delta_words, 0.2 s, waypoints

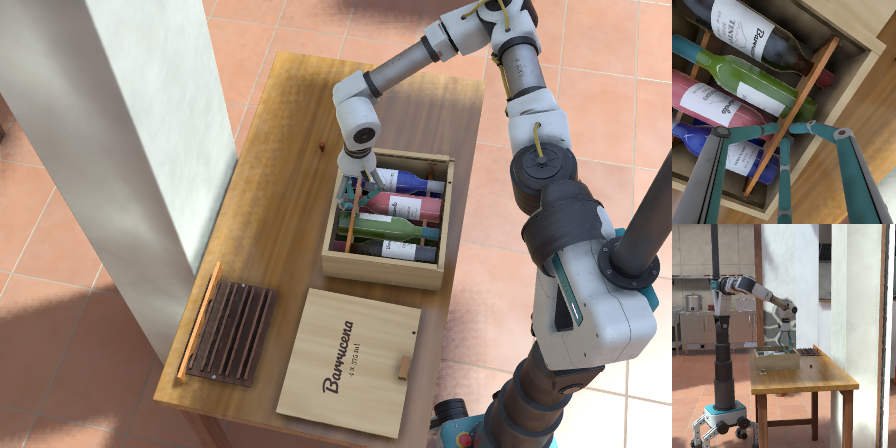R 3 1520 995, -4 100 -1, -98 -4 18, 18, tips 0 -15 199, 12 9 199, -13 9 199. Base. Camera 1611, -2 85 52, 100 3 0

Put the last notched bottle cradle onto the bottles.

R left 19 up 30 near 6 cw 4 tipleft 1 open 6t500496501i504501501m496500501 B500500500
